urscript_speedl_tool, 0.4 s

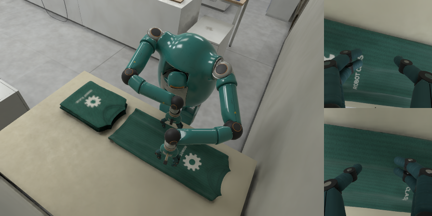R 141 1022 704, -1 100 1, 95 2 -33, 60, tips 0 -39 146, 12 38 147, -12 38 147. L 114 1021 502, 0 100 0, -94 0 33, 60, tips 0 39 146, 12 -38 147, -12 -38 147. Base. Camera 1098, 7 76 64, 100 -9 0

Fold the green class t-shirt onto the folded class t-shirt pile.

speedl(in_tool([0.014, 0.088, 0.068, 0.00, -0.01, 0.41]), a=5) # right
rq_move(133) # right
set_thumb([0.000, 0.000, 0.000]) # right
set_index([0.000, 0.000, 0.000]) # right
set_middle([0.000, 0.000, 0.000]) # right
speedl(in_tool([-0.020, 0.076, 0.067, 0.00, 0.00, 0.40]), a=5) # left
rq_move(134) # left
set_thumb([0.000, 0.000, 0.000]) # left
set_index([0.000, 0.000, 0.000]) # left
set_middle([0.000, 0.000, 0.000]) # left
set_base([0.000, 0.000, 0.000])
